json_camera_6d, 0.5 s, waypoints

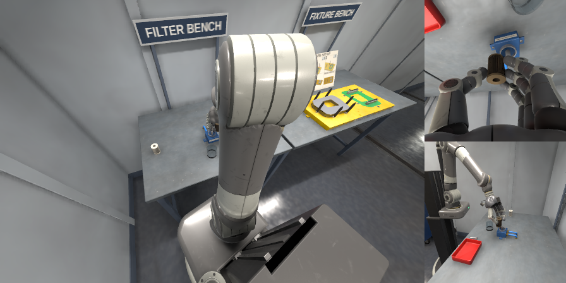R 36 -102 826, -3 27 96, -100 4 -4, 35, tips 0 -28 175, 30 25 178, 0 30 179, -30 22 178. Camera 1569, 0 -63 -77
{"arm": {"position": [0.036, -0.102, 0.826], "rotation": [0.052, 0.961, -0.270, -0.998, 0.042, -0.041], "gripper": 0.035, "thumb": [0.000, -0.028, 0.175], "index": [0.030, 0.025, 0.178], "middle": [0.000, 0.030, 0.179], "ring": [-0.030, 0.022, 0.178]}}

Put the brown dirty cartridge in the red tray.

{"arm": {"position": [0.150, -0.080, 0.811], "rotation": [-0.165, 0.949, -0.269, -0.984, -0.139, 0.113], "gripper": 0.020, "thumb": [0.000, -0.024, 0.175], "index": [0.030, 0.025, 0.178], "middle": [0.000, 0.023, 0.177], "ring": [-0.030, 0.022, 0.178]}}
